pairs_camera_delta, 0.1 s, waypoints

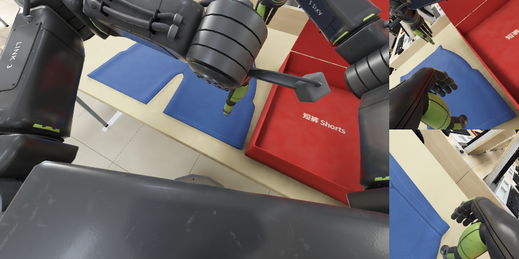R 224 -367 552, 0 45 89, 15 -88 45, 54, tips 15 13 124, 21 81 125, 4 82 125, -12 82 122, -27 82 110. L 93 -70 370, 0 46 89, -46 79 -41, 53, tips 15 -14 124, 21 -81 125, 4 -82 125, -12 -81 121, -28 -83 109. Base. Head 9 63. Camera 430, 0 -45 -89

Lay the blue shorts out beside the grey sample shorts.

R: position x=+2 y=+2 z=+17 rotation rx=+0.1 ry=+0.3 rz=-0.1 grip=-6 thumb thumb_x=+0 thumb_y=+6 thumb_z=+0 index index_x=+0 index_y=-4 index_z=+0 middle middle_x=+0 middle_y=-2 middle_z=+0 ring ring_x=+0 ring_y=-2 ring_z=+0 little little_x=-1 little_y=+0 little_z=-1 | L: position x=+27 y=+29 z=+6 rotation rx=+0.4 ry=+0.0 rz=-1.0 grip=-5 thumb thumb_x=+0 thumb_y=-5 thumb_z=+0 index index_x=+0 index_y=+3 index_z=+0 middle middle_x=+1 middle_y=+2 middle_z=+0 ring ring_x=+0 ring_y=+1 ring_z=+0 little little_x=+0 little_y=+0 little_z=+0 | base forward=+0 left=-1 turn_left=+0.1 | head pan=+0.4 tilt=-0.3
